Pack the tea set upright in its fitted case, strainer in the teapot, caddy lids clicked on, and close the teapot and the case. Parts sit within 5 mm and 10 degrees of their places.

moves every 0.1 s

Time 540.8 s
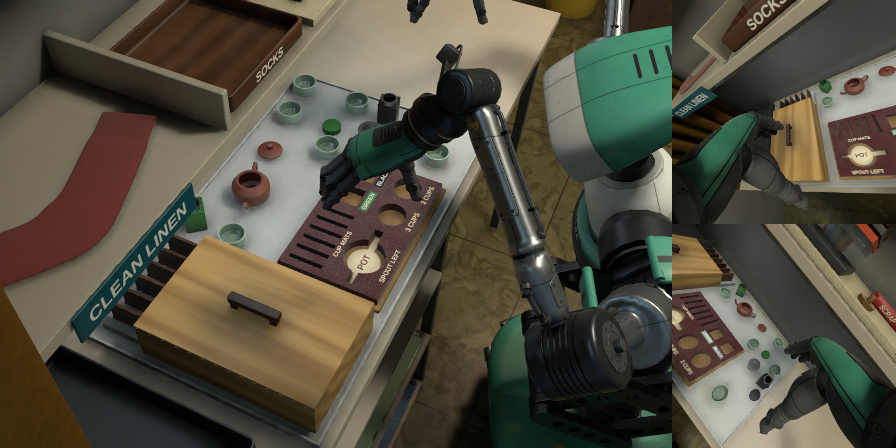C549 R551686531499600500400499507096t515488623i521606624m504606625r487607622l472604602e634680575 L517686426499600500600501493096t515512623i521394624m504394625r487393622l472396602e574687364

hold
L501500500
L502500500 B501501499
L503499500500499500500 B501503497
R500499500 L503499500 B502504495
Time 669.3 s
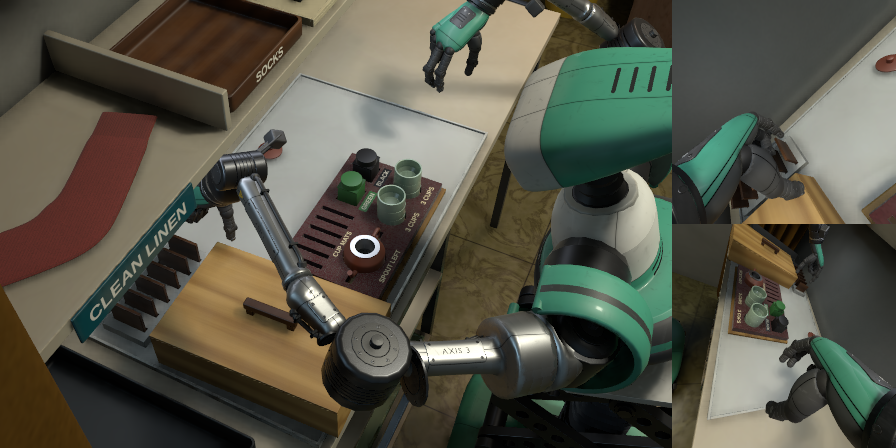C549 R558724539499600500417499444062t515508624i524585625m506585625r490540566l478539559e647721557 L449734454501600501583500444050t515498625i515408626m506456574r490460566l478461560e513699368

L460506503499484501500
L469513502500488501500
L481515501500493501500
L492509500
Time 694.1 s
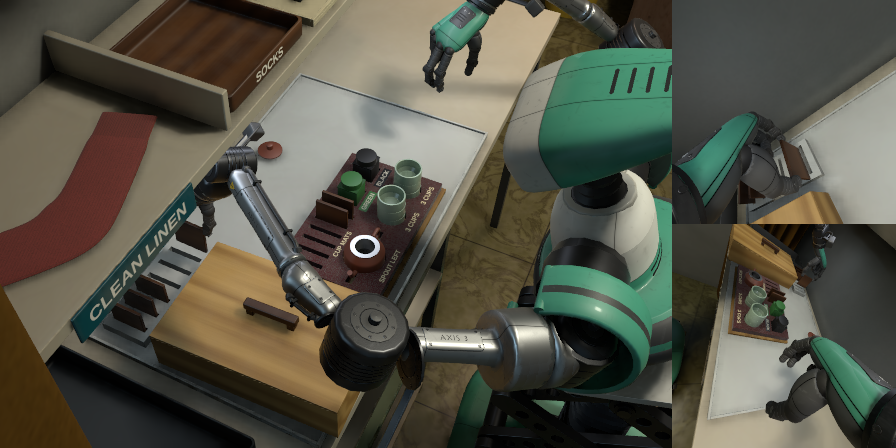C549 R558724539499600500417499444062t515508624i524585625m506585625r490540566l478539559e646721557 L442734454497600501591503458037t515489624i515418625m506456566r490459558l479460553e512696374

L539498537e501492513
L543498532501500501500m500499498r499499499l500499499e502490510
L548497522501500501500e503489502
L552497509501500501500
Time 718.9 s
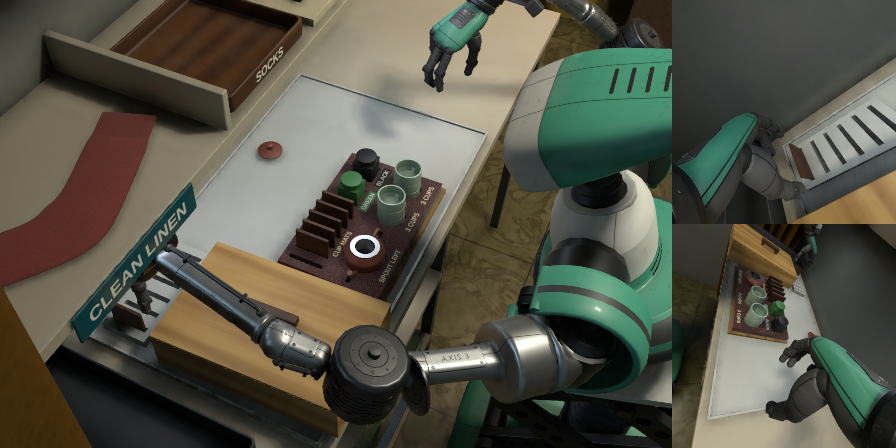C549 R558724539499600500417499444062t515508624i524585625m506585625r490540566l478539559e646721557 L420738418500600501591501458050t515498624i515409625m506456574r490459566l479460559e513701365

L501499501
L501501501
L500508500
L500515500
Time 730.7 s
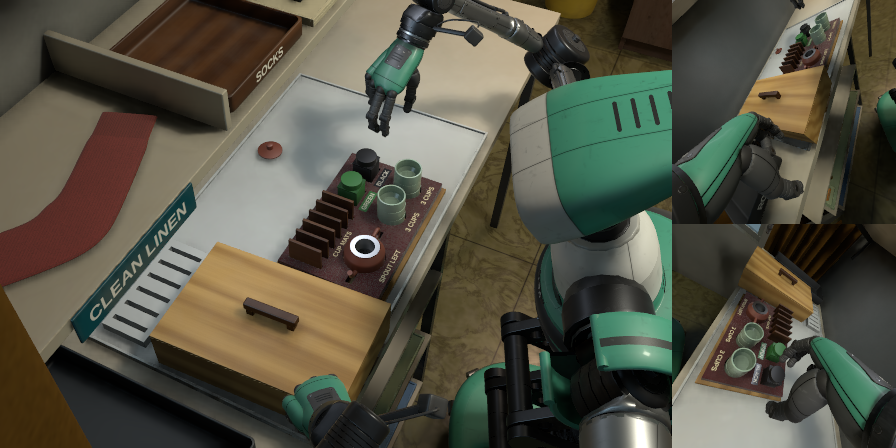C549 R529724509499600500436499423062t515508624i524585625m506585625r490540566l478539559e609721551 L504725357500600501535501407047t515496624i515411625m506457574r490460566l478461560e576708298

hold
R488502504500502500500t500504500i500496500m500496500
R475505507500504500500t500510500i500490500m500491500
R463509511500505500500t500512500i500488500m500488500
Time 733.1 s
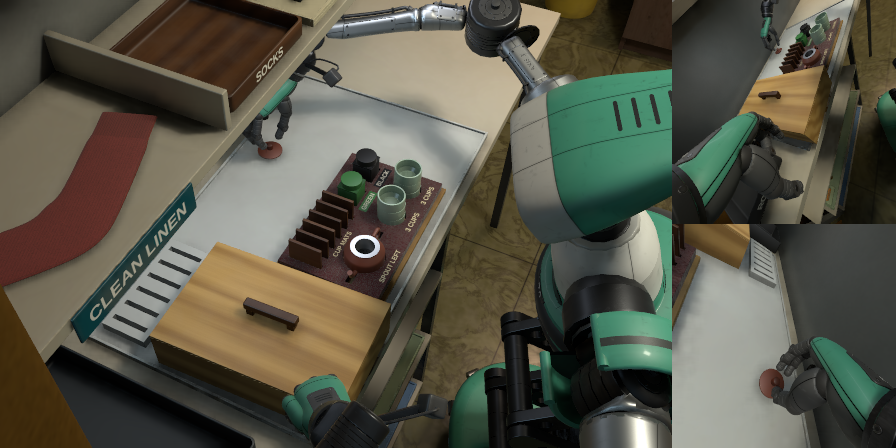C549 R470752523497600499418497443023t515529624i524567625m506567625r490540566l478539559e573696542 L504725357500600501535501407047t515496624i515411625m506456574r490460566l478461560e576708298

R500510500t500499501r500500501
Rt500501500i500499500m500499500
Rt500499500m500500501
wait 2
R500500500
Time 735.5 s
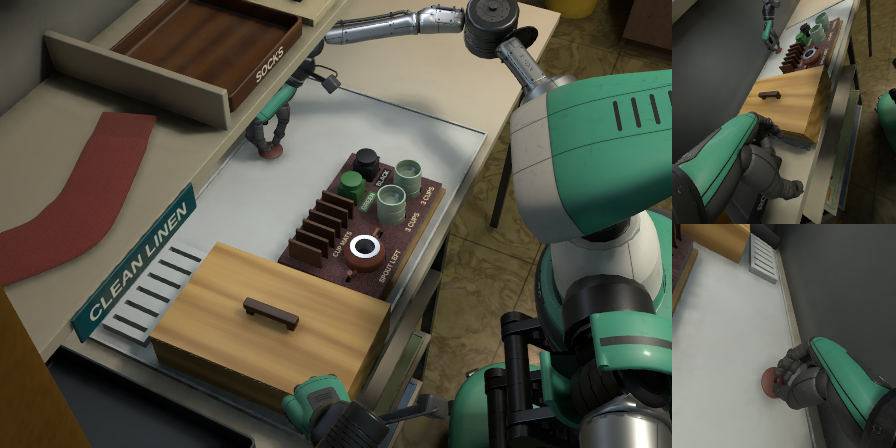C549 R469754523497600499417497444007t515535624i524558625m507556625r490540565l479539558e572697542 L504725357500600501535501407047t515496624i515411625m506456574r490460566l478461560e576708298

R502493498i499496499r500500497l500500497
R504480495r500500497
R510472484r500500497l501501498
R518473470r500500497l501501498
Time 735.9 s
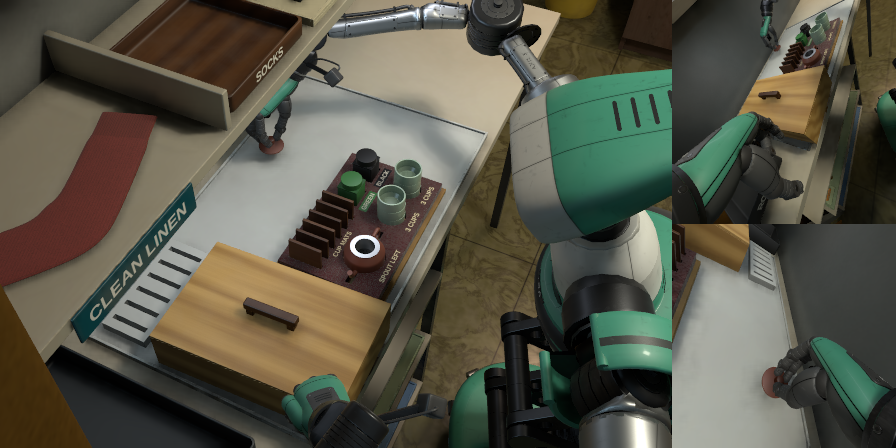C549 R470749522497600499417497444006t515536624i524558626m506556625r490540561l479540555e575695543 L504725358500600501535501407047t515496624i515411625m506456574r490460566l478461560e576708298

R525477460
R527479457t500508497i499495498m500496498r500501497l500500498
R527481455t500509497i499494498m500495498
R527482455500500499500t501510497l500501498
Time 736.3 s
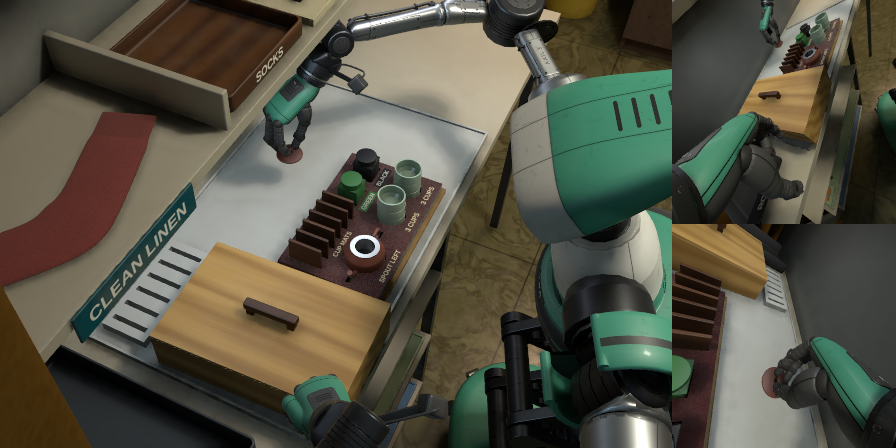C549 R482739503496600500417497444006t515536624i523557625m506556625r491541558l479540552e583692545 L504725357500600501535501406047t515496624i515411625m506456574r490460566l478461560e576708298

R528481455r499501499l500501499
R528481455
R528485454r500501499l500501499
R528491453
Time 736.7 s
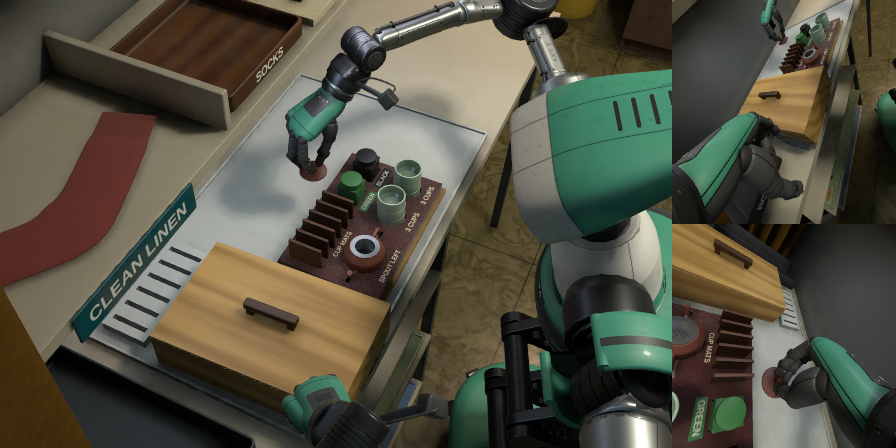C549 R495732485497600500417497444006t515536624i524557625m506556625r490541557l478542551e586688545 L504725357500600501535501406047t515496624i515411625m506456574r490460566l478461560e576708298

R528496453500500499500
R528498452r499502499e497487493
R528500452
R528502453500500500500
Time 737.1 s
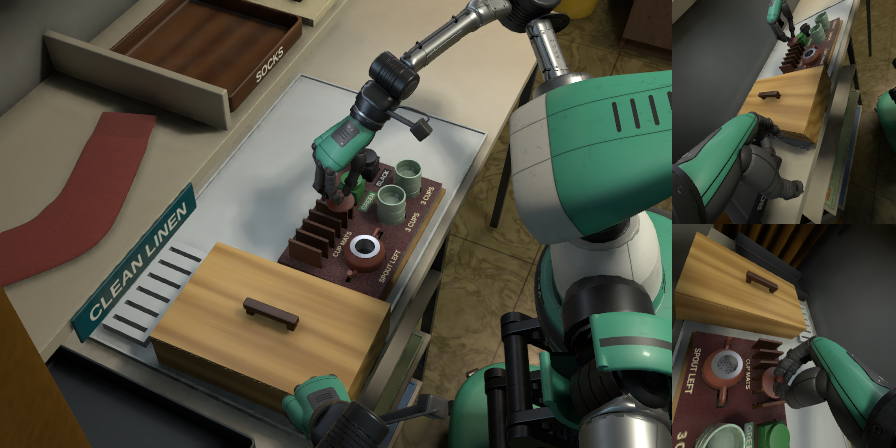C549 R507732466498600500417498444006t515536624i524557625m506556625r490543556l478542551e586682542 L504725357501600501535501407047t515496624i515411625m506456574r490460566l478461560e576709298

R524506459
R519512468
R512514480t500509497i499495498m500496498
Rt500507498i499496498m500497499
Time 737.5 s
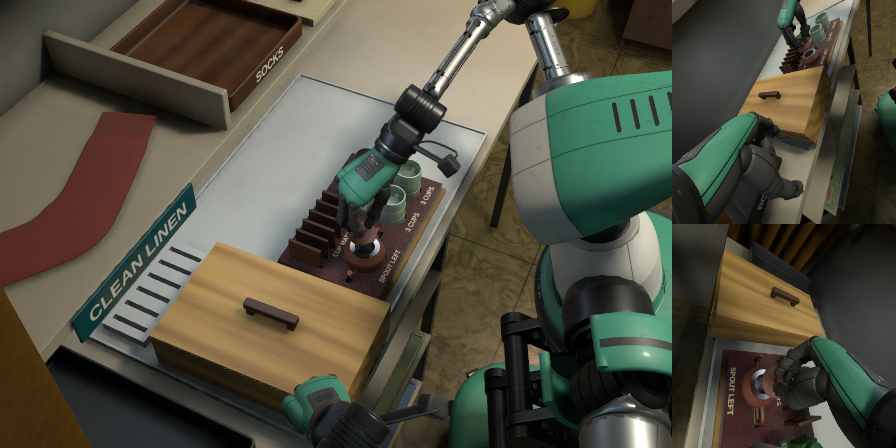C549 R516736452498600501417499444006t515536624i524557625m506556625r490543555l478542551e583675537 L504725357500600501535501406047t515496624i515411625m506456574r490460566l478461560e576709298

R501502498
Rr500500501l500499501
hold
R501502500
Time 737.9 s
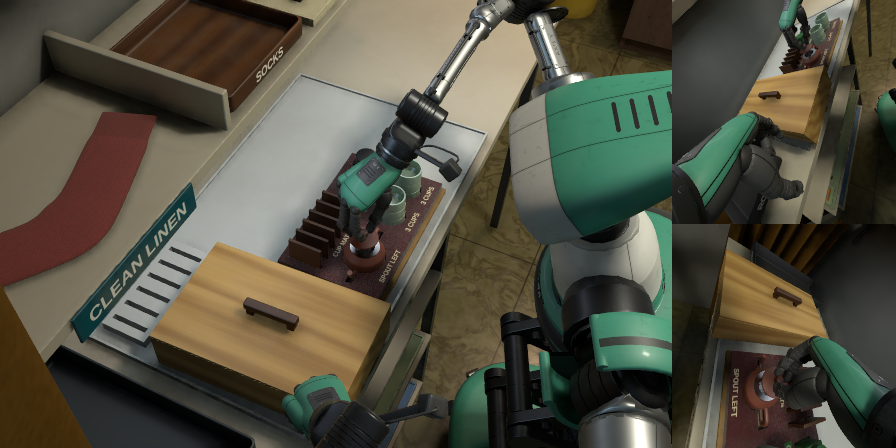C549 R516737452498600500417498444006t515536624i524557625m506556625r490543556l478542551e583675536 L504725357500600501535501406047t515496624i515411625m506457574r490460566l478461560e576709298

R502506500501499500500
R502508500
R501507500
R501504500
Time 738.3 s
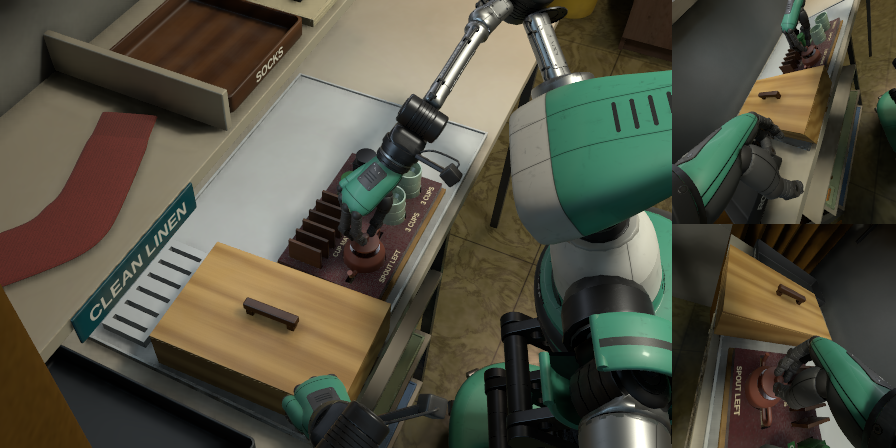C549 R516739452498600501418499443006t515536624i524557625m506556625r490543557l478541551e582675536 L504725357500600501535501407047t515496624i515411625m506457574r490460566l478461560e576709298

hold
hold
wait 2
R500498501
R500497501501500501500
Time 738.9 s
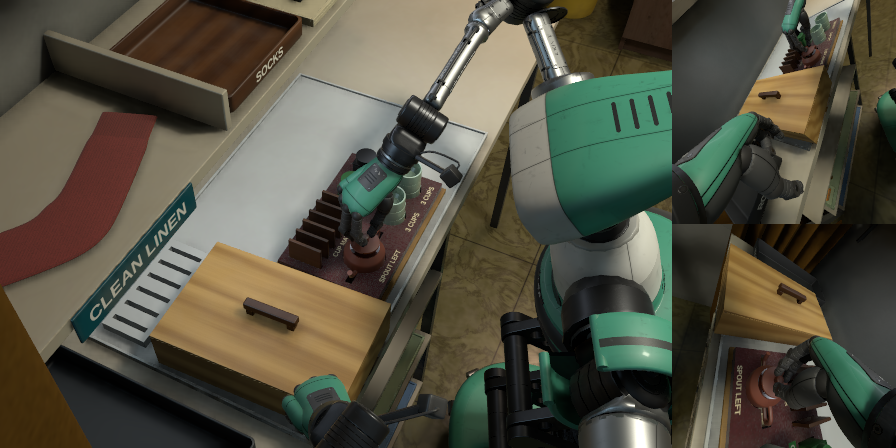C549 R516739452498600501418499443006t515536624i524557625m506556625r490543557l478541551e582675536 L504725357500600501535501407047t515496624i515411625m506456574r490460566l478461560e576709298

R500499501
R500501500
hold
hold
hold
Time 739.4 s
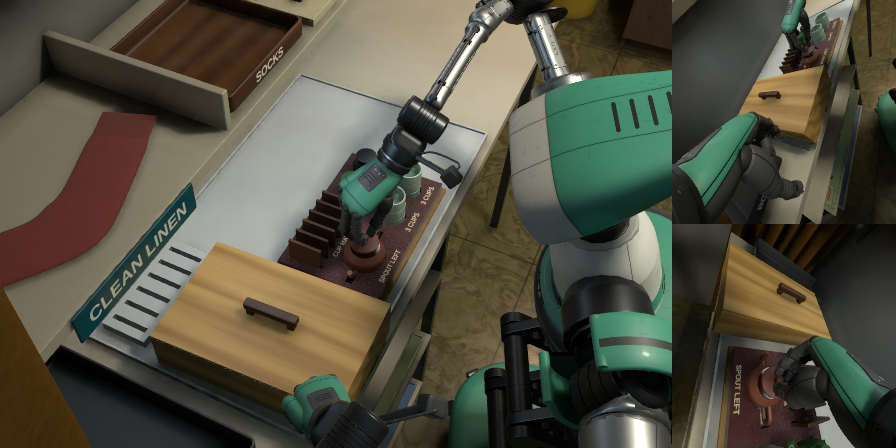C549 R516740452497600502418499443006t515536624i524557625m506556625r490543557l478541551e582675536 L504725357500600501535501407047t515496624i515411625m506457574r490460566l478461560e576709298

R501499499
R501498499499500499500
R500499499
R500501500
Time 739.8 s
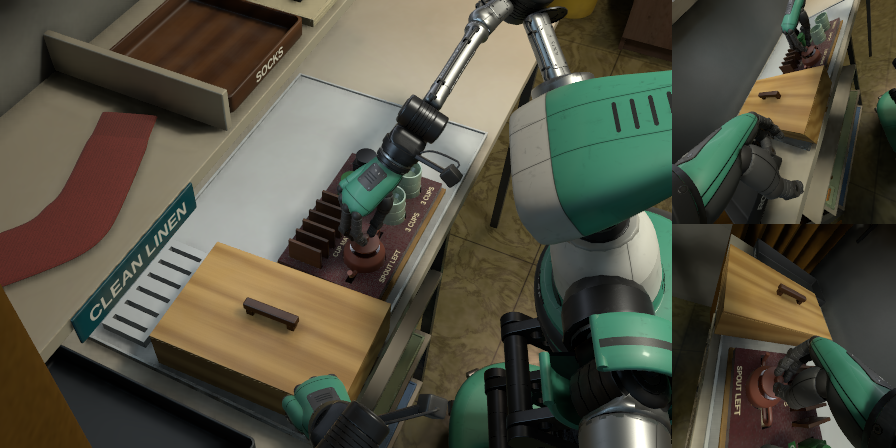C549 R516739452498600501418499443006t515536624i524557625m506556625r490543557l478541551e582675536 L504725357500600501535501407047t515496624i515411625m506456574r490460566l478461560e576709298

hold
hold
hold
R500502500501501501500
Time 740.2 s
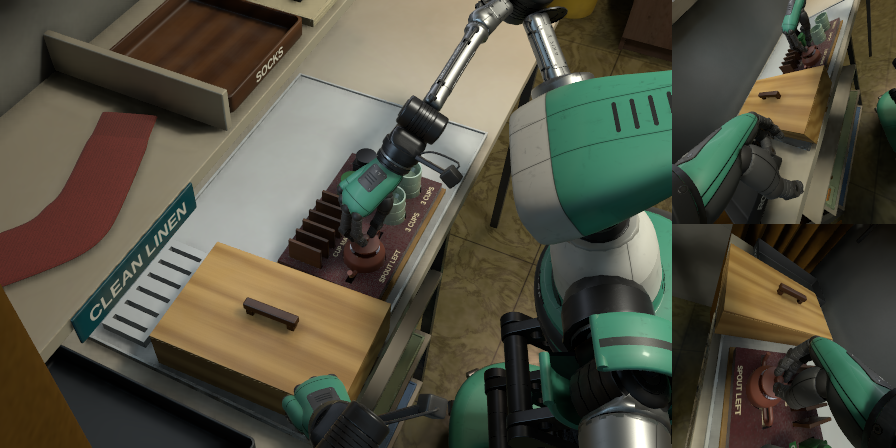C549 R516740452498600501418499443006t515536624i524557625m506556625r490543557l478541551e582675536 L504725357500600501535501407047t515496624i515411625m506456574r490460566l478461560e576709298

R500504500
R500505500
R500504500
hold
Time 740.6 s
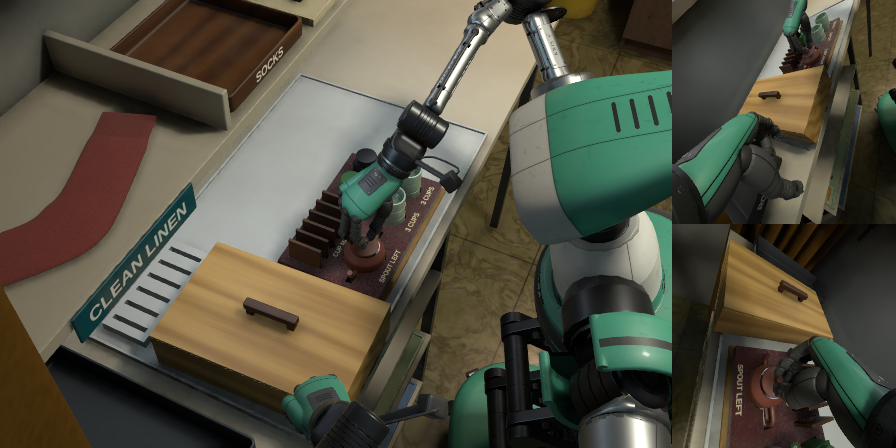C549 R516742452497600502417499444006t515536624i524557625m506556625r490543557l478541551e582675536 L504725357500600501535501407047t515496624i515411625m506456574r490460566l478461560e576709298

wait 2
Lt500501500i501499500m500500501
Lt500504500i502495500m499499511r500501505l501500501
Lt500510500i504493501m498489532r499499524l502503513
Lt500513499i505487499m498461546r496474550l499491537
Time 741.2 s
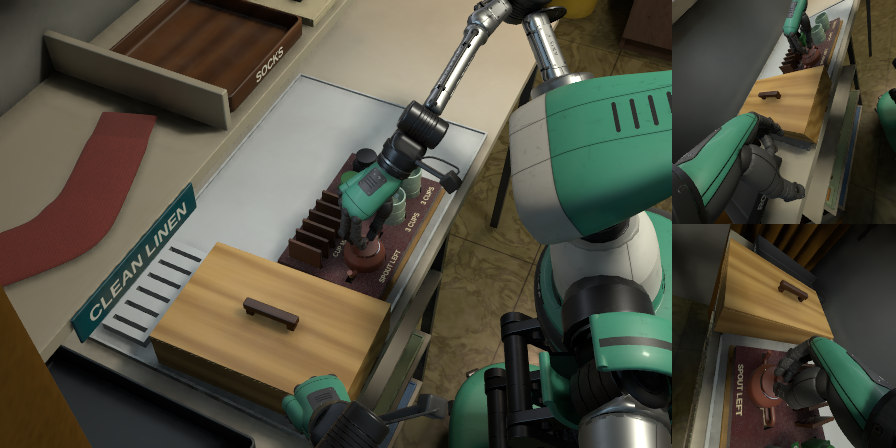C549 R516742452497600502417499444006t515536624i524557625m506556625r490543557l478541551e582675536 L504725357500600501535501407055t515501625i517405626m505455589r490462575l480463564e576709298

Lt501511498i504492499m499441536r497442549l493459546
Li502493499m500450517r499442528l491438528
Lt500503499i501496499m500475502r501459504l492449505
Lm500492499r501482498l499475494
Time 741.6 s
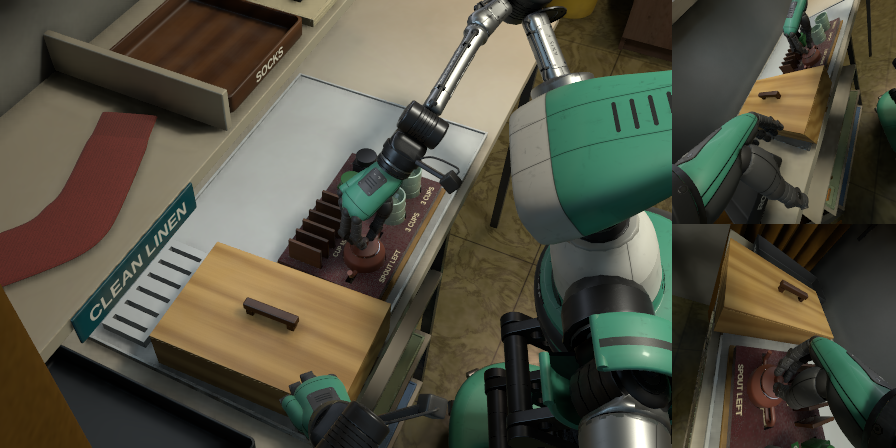C549 R516742452497600502417499444006t515536624i524557625m506556625r490543557l478541551e582675536 L504725357500600501535501406096t515512623i521395624m504396626r488398623l470403606e576709298

Ll501489495
Lm500498500
hold
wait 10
Rt501508497i500497499m500496498
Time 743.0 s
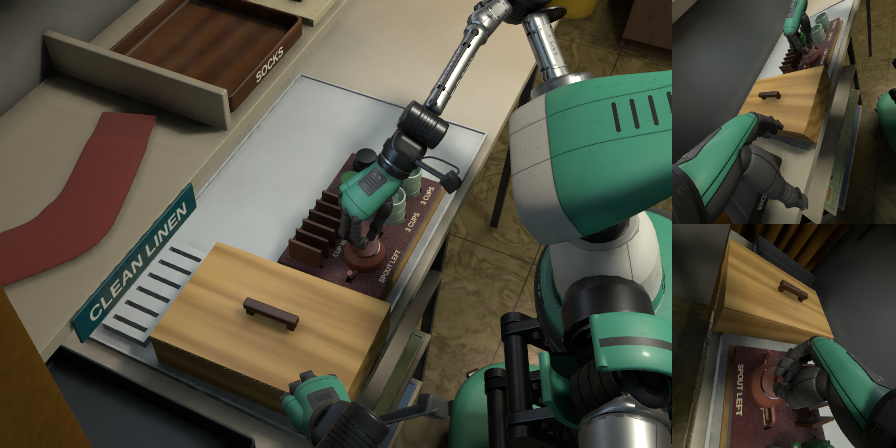C549 R516742452497600502417499444006t515536624i524557625m506556625r490543557l478541551e582675536 L504725357500600501535501407096t515512623i521394624m504393625r488393622l472396602e576709298

hold
hold
Rt500505499i499497500m500497499 L495498512501505500500t500491502i500508502m500504500r500503500l500502501
Rt500501500i500499500m500499500 L490497525502510500500t500485502i500514502m500509500r500509500l500506503
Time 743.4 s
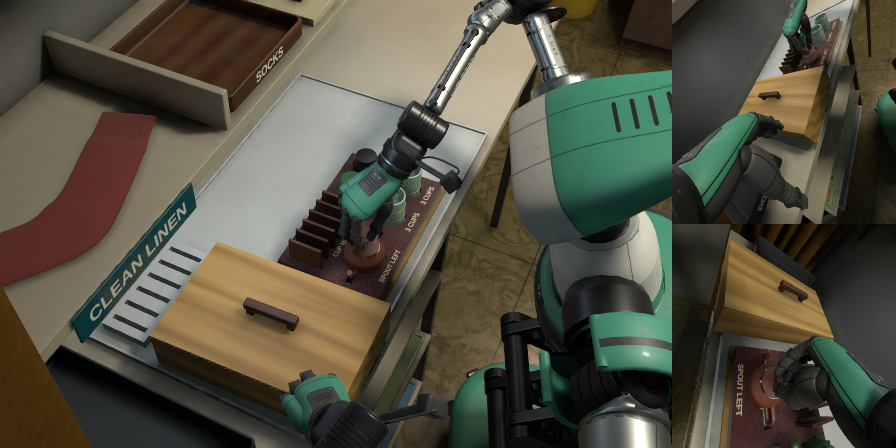C549 R516742452497600502417499444006t516536624i524558625m507556625r490543557l478541551e581675536 L503724359500600501533501406096t515510623i521396625m504394625r488394622l472396603e575708298

Rt500499500i500501500m500501500 L485498536502514500500t500484501i500515501m500512500r500511500l500508504
Rt500499500m500502500 L483499541503516501500t500488500i500511500m500512500r500510499
Rt500499500i500502500m500502500 L482500543504518501500t500490500i500509500m500512500r500511500l501505502
R501498501t500498500i500503500m500503500 L483500543504518500500t500488500i500510500m500512500r499511500l501507503e462488525
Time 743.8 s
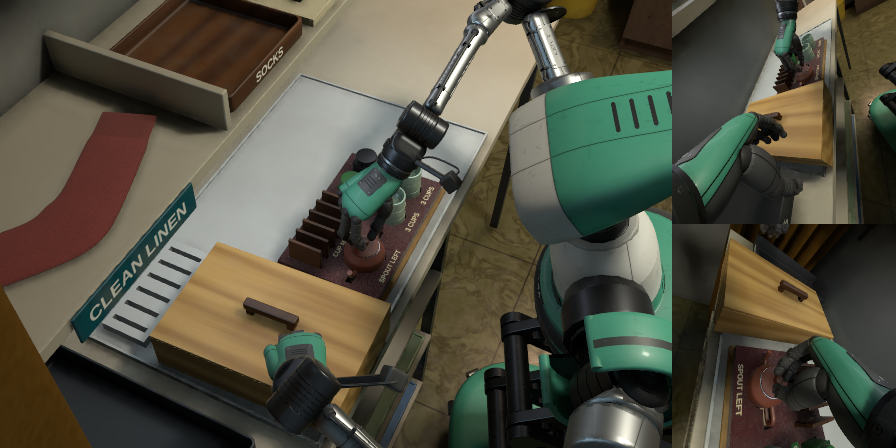C549 R516742452497600502417499444010t515534624i524559625m507558625r490543557l478541551e582675536 L496724375500600505511505401066t515492624i521413626m504410625r488408622l472405607e560704305

R502487504t500494500i500507500m500508500r500499502l500500501 L483501543503517500500t500486500i500510500m500512500r499512500l500512503e463490528
R505477509499502499500t500489500i500512500m500513500r500498504 L482500543503517500500t500489500i500510500m500512500r500512500l500515502e462491533
R512477524497504498500t500485500i500515500m500516500r500498506l501498505 L482501543503517500500t500491500i500512500m500512500r500512500l500512500e464494536
R519483538495507497500t500482500i499517500m500517500l501499503e537544532 L482500543504517500500t500498500i500507500m500511500r500512500l500509499
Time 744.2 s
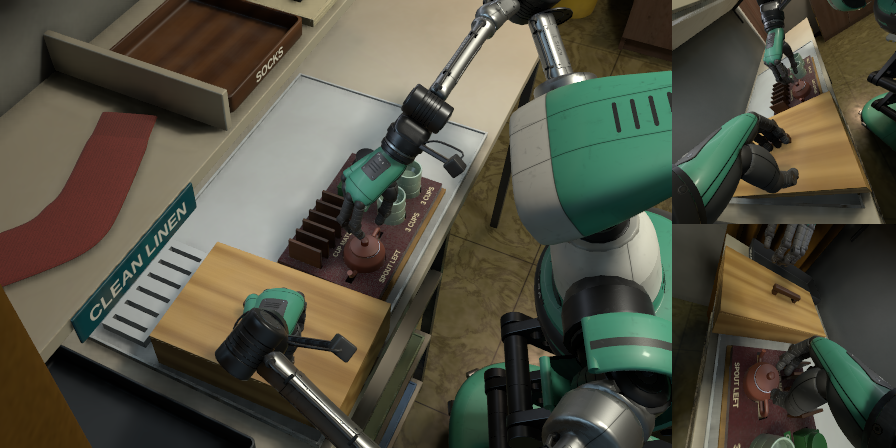C549 R518736454498600501416499445028t515526624i524569625m507568625r490542559l478541553e587678540 L489724390503600509489509401040t515479625i521425626m504423625r487422622l472419610e544700318

R524489547494508497500t500485500i499514500m500514500r500501503 L483500544504517499500t500498500i500505500m500505500r500505500
R526494549494508496500r500500502l501499503 L484504542503517499500i500503499m500500499r500504500l500506500
R525493548494507496500r500500502 L487509533502514500500t501493498i500505498m500501499
R525493547495508496500 L491515522501509500500t500500499i500501500m499500500
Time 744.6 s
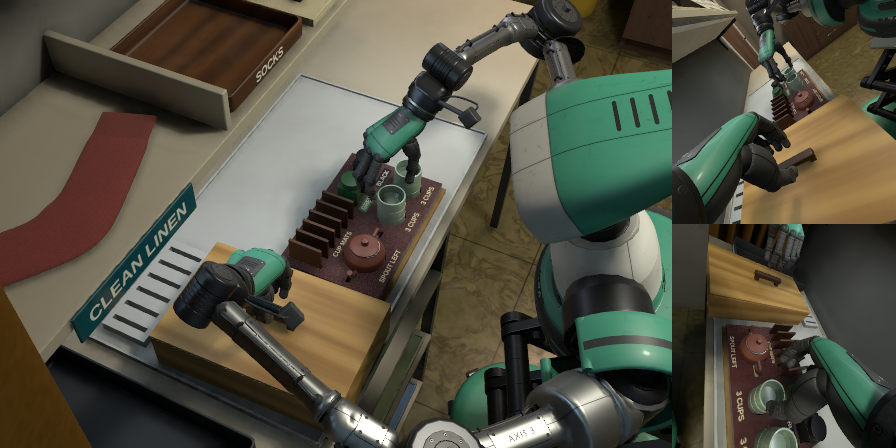C549 R527731476502600491410498456061t515509624i523585625m507585625r490541564l479539558e603709551 L481726408507599512464514408028t515475624i521434625m504430625r487431622l472429609e531701336

R526493547495508497500r500499501l500500502 L495512511501504500500t500496499i500501500m500502500
R526493547495508497500r500499501e516566489 Lt500493499i500503500m500502500
R526494548495508497500 Lt501490498i500505498m500503499
R526494549495508497500 Lt500503501i500497500m500500501
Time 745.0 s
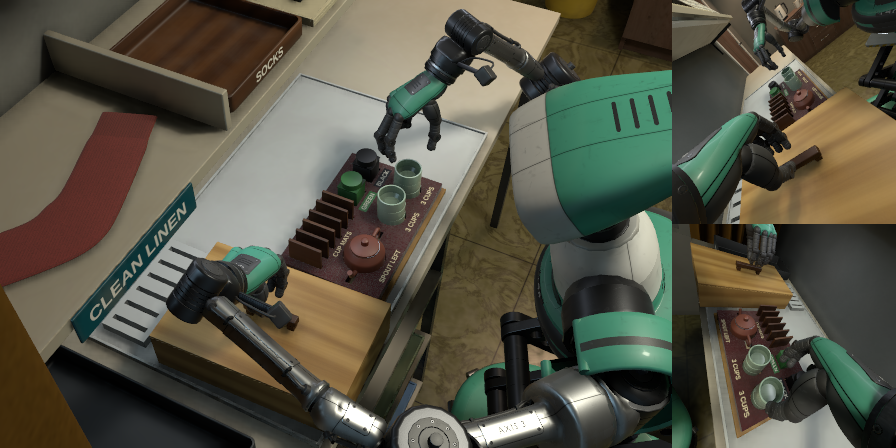C549 R537728495503598482405497467062t515508624i523585625m507585625r490540566l479539559e610738548 L480729411507599513461515409018t516468623i521437624m504433625r487432622l472429609e529702339

R525494549494508497500
R525494549494508497500e517517489 Lm500499501
R525494549494508497500e526504493 Li500499501
R526493549495508498500e531496495
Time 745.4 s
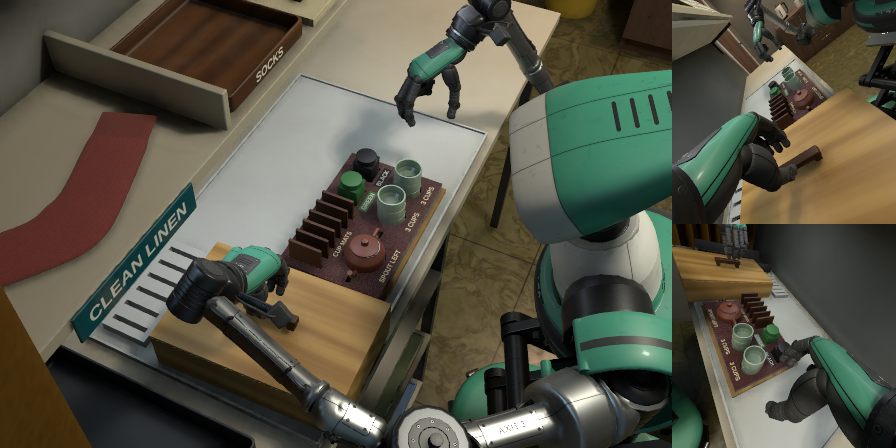C549 R547725515504596473402498479062t515508624i523585625m507585625r490540566l479539560e617748543 L479729411507599513461515409027t515474624i521432625m504432626r487432622l472429609e529702339

R526494549495508498500e531493495
R524495547495508499500e530490495
R521497541495508499500e527489495
R517498533496506499500e522489496
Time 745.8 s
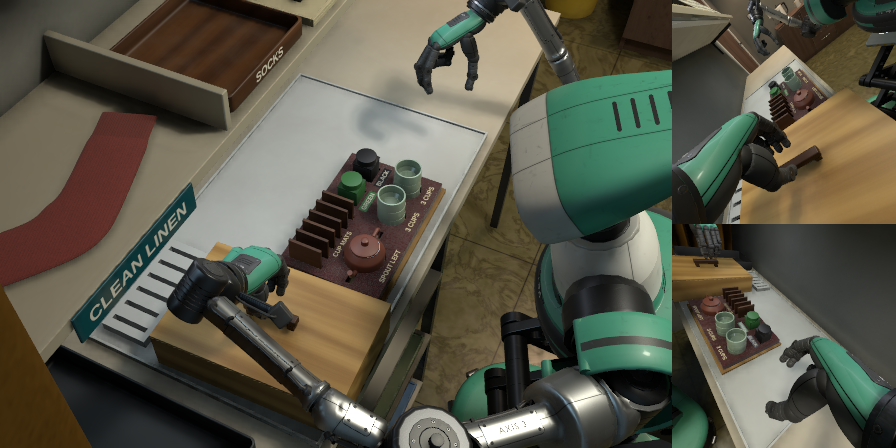C549 R556723534501594465401498490062t515508624i523585625m507585625r490540566l479539560e629745540 L480729411507599513461515409027t515474624i521432626m504432626r487432622l472429609e529702339

R510498520498503499500e513492498
R504499507
hold
hold
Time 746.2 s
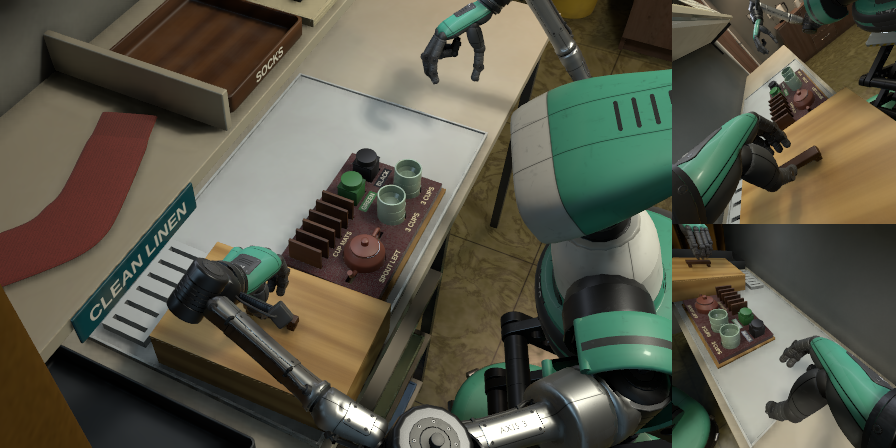C549 R558723539501593463400498493062t515508624i523585625m507585625r490540566l479539560e632743540 L480729411507599513461514409027t515474624i521432626m504432626r487432622l472429609e529702339

hold
hold
L500505498
L500511496
R500500500 L500514496e501503495
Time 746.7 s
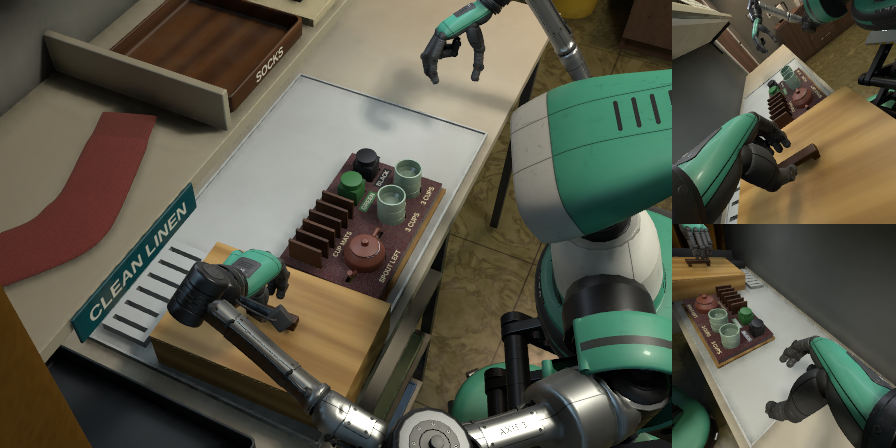C549 R558723539501593463400499493062t515508624i523585625m507585625r490540566l479539560e632743540 L480731410507599513461514409027t515474624i521432626m504432626r487432622l472429609e529703338

L500513498
L500508500
hold
hold
hold
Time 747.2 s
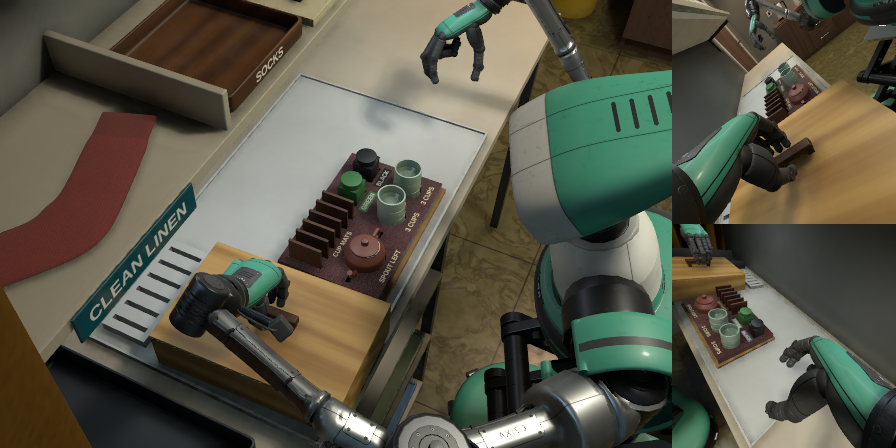C549 R558723539501593463400499493062t515508624i523585625m507585625r490540566l479539560e632743540 L479735410507599513461514409027t515474624i521432626m504432626r487432622l472429609e529704337

L502500501501500501500
L504501502501500502500
hold
L501500501500500501500
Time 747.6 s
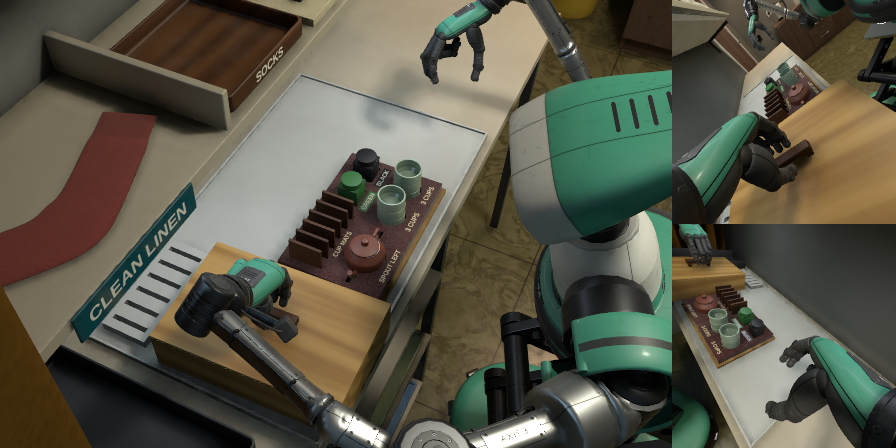C549 R558723539501593463400499493062t515508624i523585625m507585625r490540566l479539560e632743540 L480735411506599513461515409027t515474624i521432626m504432626r487432622l472429609e530704336

hold
hold
Lt500498500i500504500m500504500r500503500l500503500
Lt500492500i500506500m500509500r500509500l500508500
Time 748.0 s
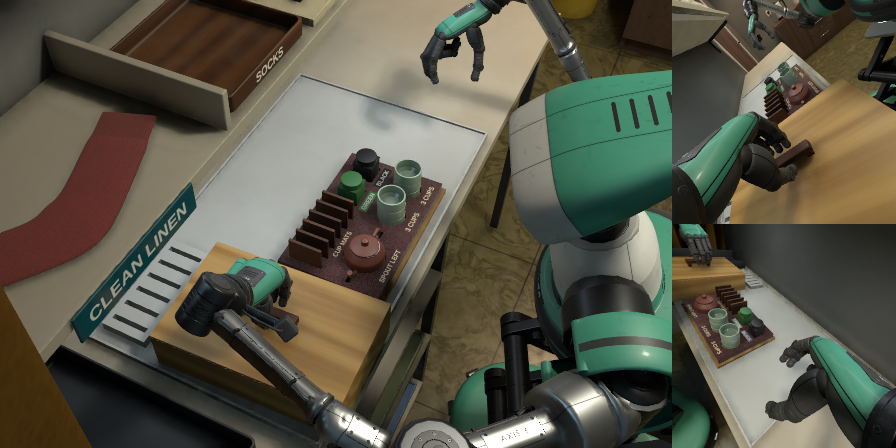C549 R558723539501593463400499493062t515508624i523585625m507585625r490540566l479539560e632743540 L480735411505599513461514409024t515473624i521434626m504434626r487433622l472431609e530704336

Lt500489500i500506500m500506500r500506500l500511500
Lt500499500i500506499m500506499r500506500l500505500
L501499500t500498499i500502499m500501499r500506500l500506500
Lt501491496i500505498m500503498r500505499
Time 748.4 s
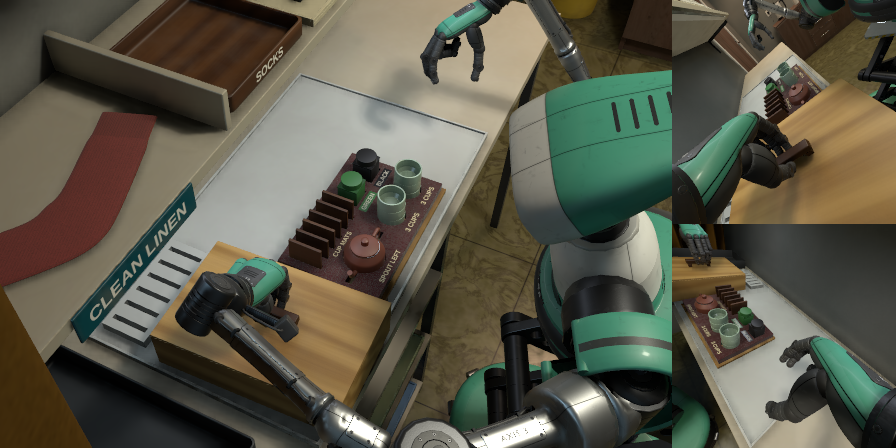C549 R558723539501593463400499493062t515508624i523585625m507585625r490540566l479539560e632743540 L480735411505599513461514409014t515470624i521440625m504440625r487441622l472441609e530704336

Lt502480493i500509497m500505498
Lt503472489i499513495m501507497r501506498
Li499513495m501507497r501506498
L500498500500504500500t503473489m501508497
L501495500501507501500t503474489i499514495m500508497r501507497
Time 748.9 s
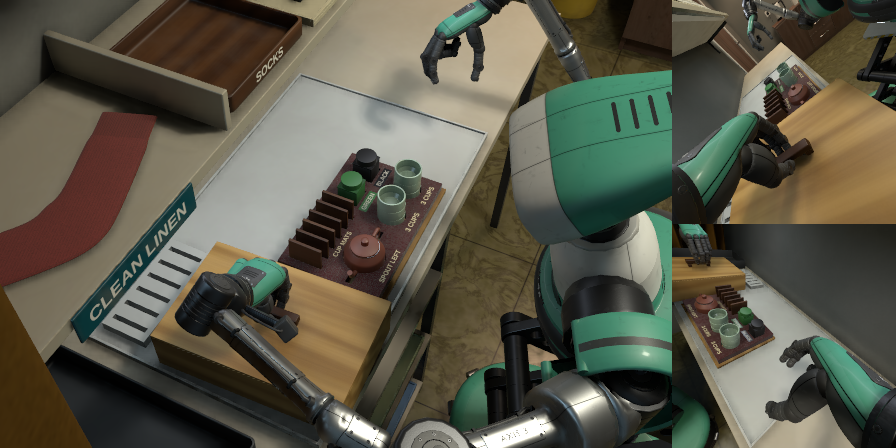C549 R558723539501593463400499493062t515508624i523585625m507585625r490540566l479539560e632743540 L480735411505599513459514410010t515467624i521441625m504441625r487441622l472443609e530704337

L504487498501506501500t502475490i499513495
L508477494500502500500t501476491m500507497r501505498
L515468490t501478491i500513495m500505497r500502499e507486490
L520463488t500479492m500504498e510484486
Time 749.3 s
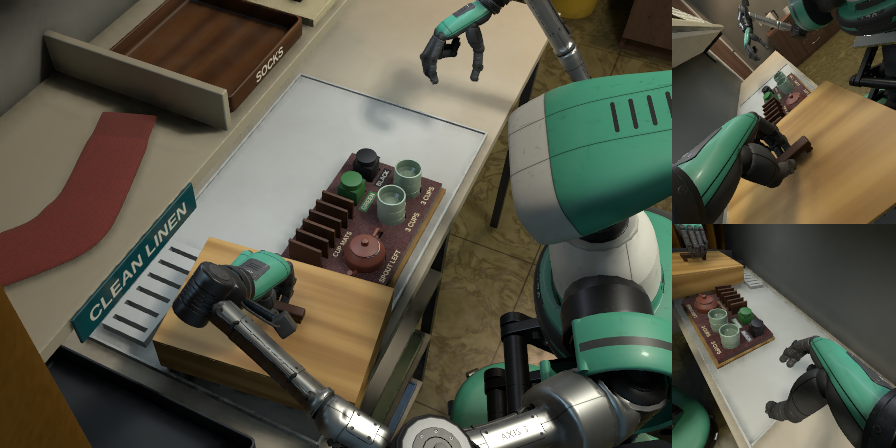C549 R558723539501593463400499493062t515508624i523585625m507585625r490540566l479539560e631743540 L483728409506599513454514412010t517467624i520440625m504442624r488444621l472443609e531702336

L519458491500499499500t499480492i500512495e508483491
L515456496499498498500t499480493i500512496r500501500e507483497
L513467508499492498500t499481493i500511496
L513480520499486499500
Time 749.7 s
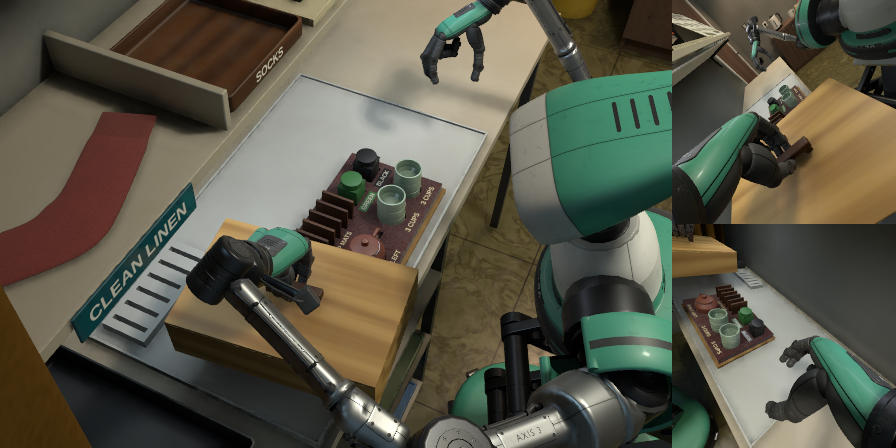C549 R558723539501593463400499493062t515508624i523585625m507585625r490540566l479539560e632743540 L490712408507599513459514410011t516467624i520441625m504442625r487443622l472443609e534695333

L513490526499482500500
L513494527499482500500
L513497527500482500500
L512497528500481500500t499482493e508488495
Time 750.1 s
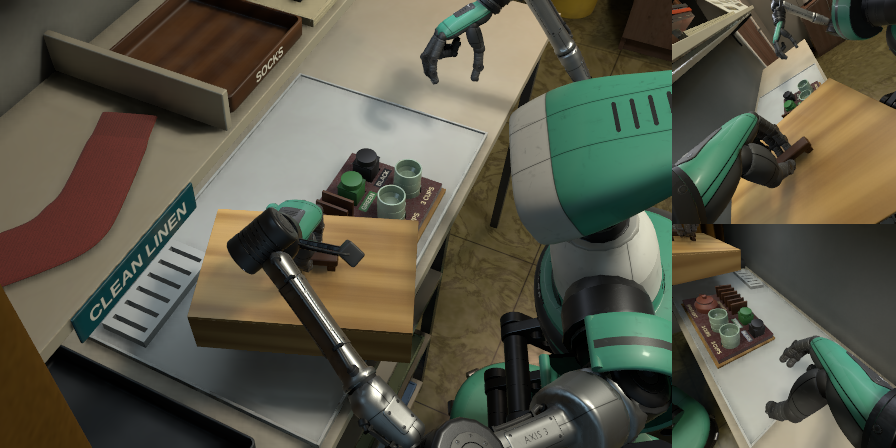C549 R558723539501593463400499493062t515508624i523585625m507585625r490540566l479539560e632743540 L495710419504599512482513402011t516467624i521440625m504442625r487443622l472443609e536693331

L512497528499481500500
L512496528499482501500
L512497527499482501500
L512497527500482500500
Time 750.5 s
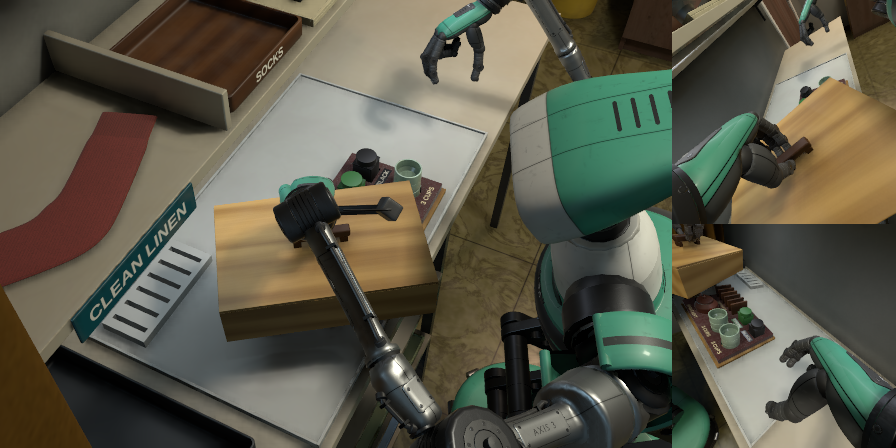C549 R558723539501593463400499493062t515508624i523585625m507585625r490540566l479539560e632743540 L499710430501599512509511401011t516467624i521441625m504442625r487443622l472443609e538686332

L513497528500481500500e506478510
L513497528499481500500e508474513
L513496528499482501500e508472517
L512497527499482501500t498481493m501505498
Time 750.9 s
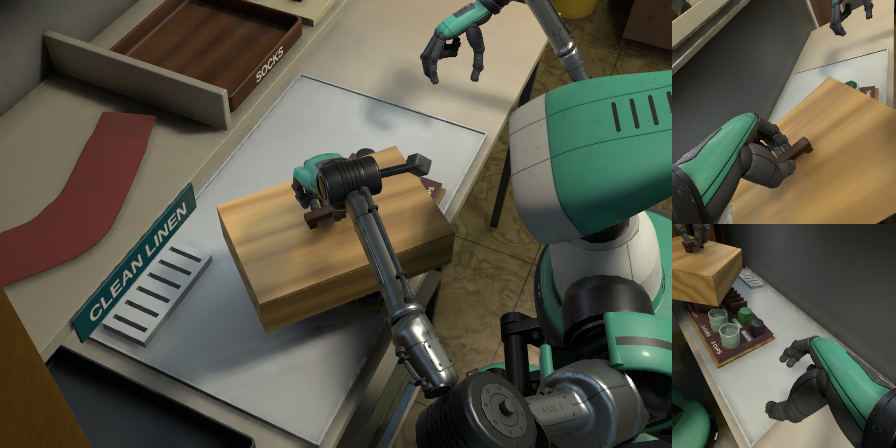C549 R558723539501593463400499493062t515508624i523585625m507585625r490540566l479539560e632743540 L504710442498599510534510406011t516467624i521441625m504442625r487443622l472443609e540677337

L512497527500481501500
L512498528500481500500e504481525
L513498528499481500500e499488529
L513498529499482500500e496493530
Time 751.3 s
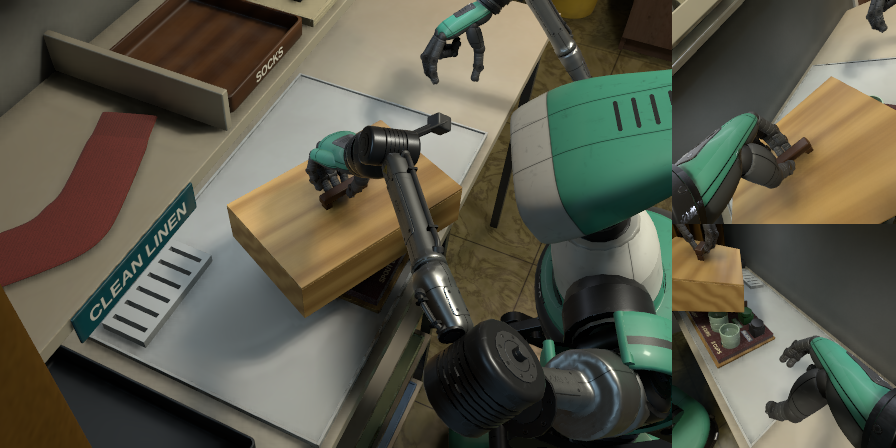C549 R558723539501593463400499493062t515508624i523585625m507585625r490540566l479539560e632743540 L508710454496600508557509418011t515467624i521441625m504441625r487442622l472443609e542669347

L513498528500482500500e498492533
L513498528500481500500e500491536
L513498528499481500500e502492538
L513498527499482501500e502495539
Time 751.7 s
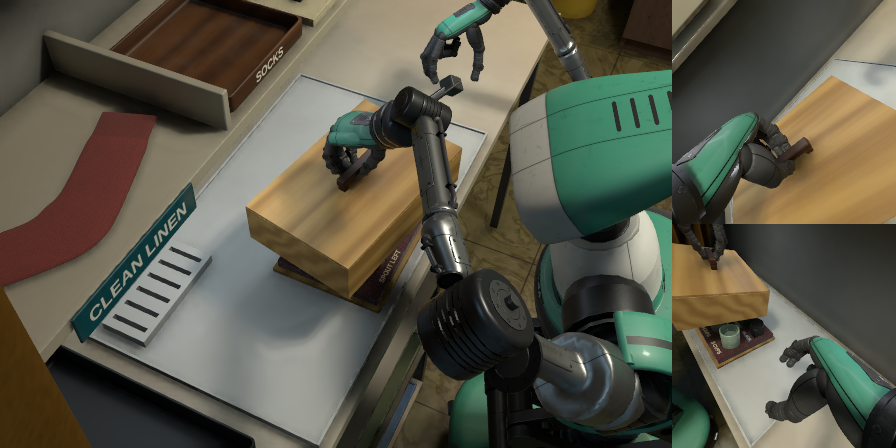C549 R558723539501593463400499493062t515508624i523585625m507585625r490540566l479539560e632743540 L513710465494600506576508436011t515467624i521441625m504441625r487442622l472443609e541665362

L511499524499485501500e500500535
L509499519500488500500e499503529
L505501510500493500500e496506517
L503504503e495506506
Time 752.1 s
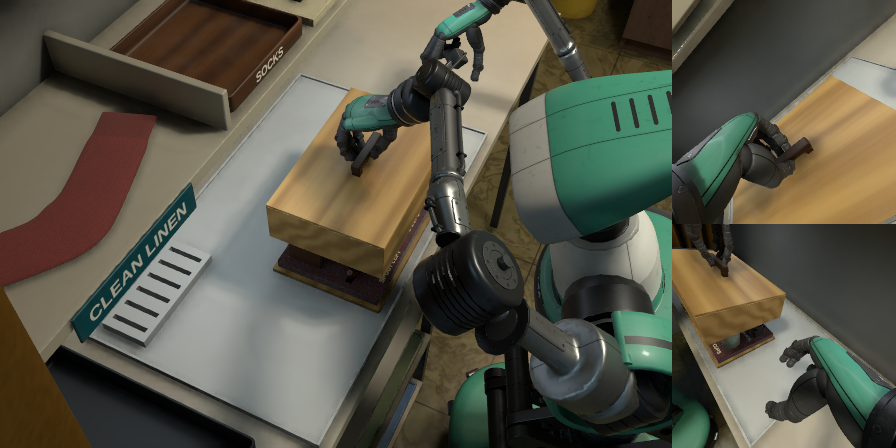C549 R558723539501593463400499493062t515508624i523585625m507585625r490540566l479539560e632743540 L516710473493600503586508450011t515467624i521441625m504441625r487442622l472443609e540667374

L500504499
L501503499
hold
L501499500
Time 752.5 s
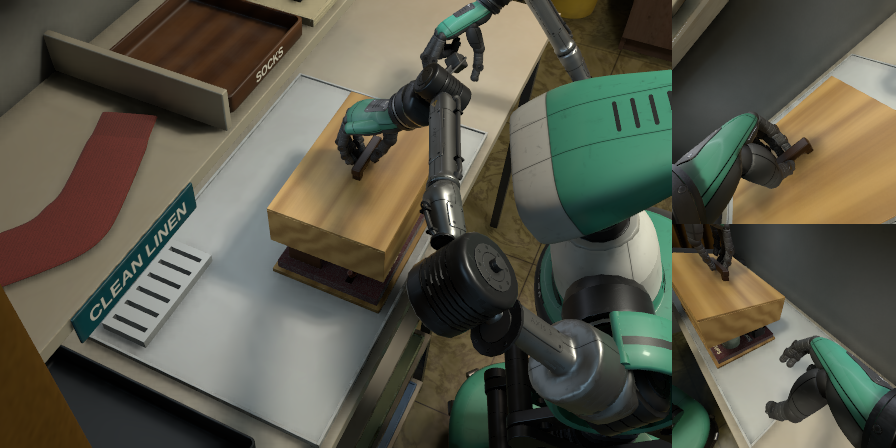C549 R558723539501593463400499493062t515508624i523585625m507585625r490540566l479539560e632743540 L516712473493600503586508450011t515467624i521441625m504441625r487442622l472443609e539668374

hold
hold
L502505497501500501500
L503511496502500502500
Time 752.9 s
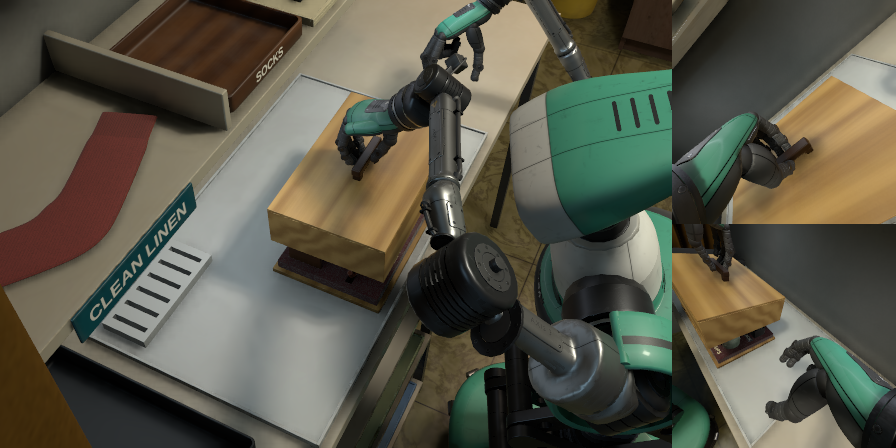C549 R558723539501593463400499493062t515508624i523585625m507585625r490540566l479539560e632743540 L516713473492600504586509450011t515467624i521441625m504441625r487442622l472443609e539668374

L503514495503500503500
L503514495503500503500
L504514495503500503500
L504514495502500503500
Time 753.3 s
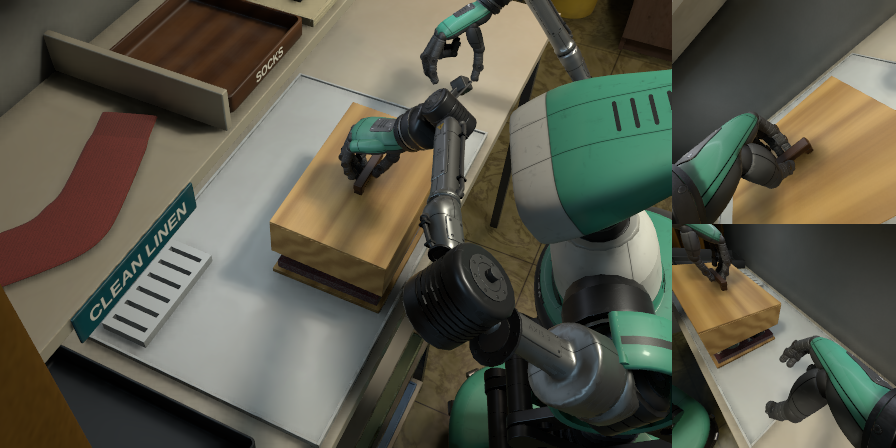C549 R558723539501593463400499493062t515508624i523585625m507585625r490540566l479539560e632743540 L517720471488599508586514451011t515467624i521441625m504441625r487442622l472443609e538669371

L503512496
L502510497t499482494m500506497
L500510498
L500509500e499501501
